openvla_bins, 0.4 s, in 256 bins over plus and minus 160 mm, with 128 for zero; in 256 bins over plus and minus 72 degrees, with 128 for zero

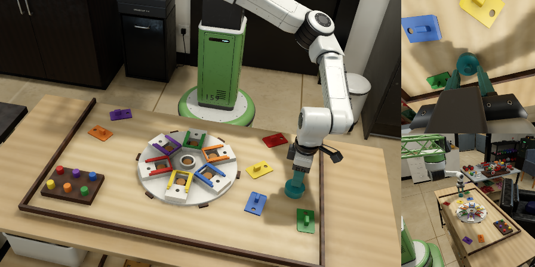R 296 133 1211, -2 74 68, 31 -64 71, 40. Base. Camera 986, 3 -74 -67

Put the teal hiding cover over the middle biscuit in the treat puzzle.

128 135 133 128 128 128 107 128 128 128
